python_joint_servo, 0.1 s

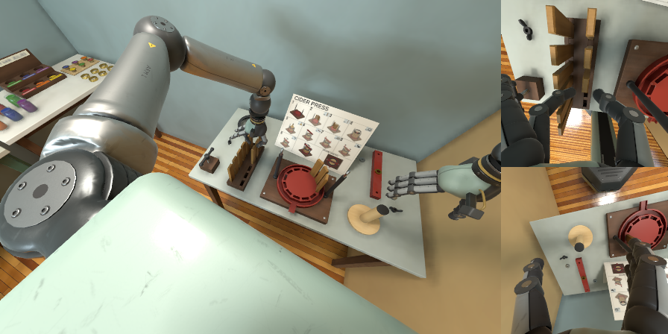R joints 131 44 -132 112 -69 22 62, 497 -274 370, -1 0 -100, 0 100 0, 126, tips 0 -75 145, 23 74 147, 0 74 147, -23 74 147. L joints 99 37 -125 89 -65 5 -121, 563 295 190, 0 9 -100, 14 -99 -9, 26, tips 0 23 145, 23 -103 129, 0 -21 147, -23 -102 129. Torso joints 848. Base. Camera 115 36 801, 45 28 -85, 52 -85 0
right.servo_j([2.279, 0.768, -2.304, 1.960, -1.198, 0.381, 1.075])
right.gripper.move(0.126)
right.move_thumb(0.000, -0.075, 0.145)
right.move_index(0.023, 0.074, 0.147)
right.move_middle(0.000, 0.074, 0.147)
right.move_ring(-0.023, 0.074, 0.147)
left.servo_j([1.732, 0.642, -2.182, 1.545, -1.129, 0.086, -2.113])
left.gripper.move(0.026)
left.move_thumb(0.000, 0.023, 0.145)
left.move_index(0.023, -0.103, 0.129)
left.move_middle(0.000, -0.021, 0.147)
left.move_ring(-0.023, -0.102, 0.129)
torso.move(0.848)
base.move(0.000, 0.000, 0.000)

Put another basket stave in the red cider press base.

left.servo_j([1.722, 0.639, -2.184, 1.538, -1.122, 0.082, -2.115])
left.move_index(0.023, -0.102, 0.129)
left.move_middle(0.000, -0.021, 0.146)
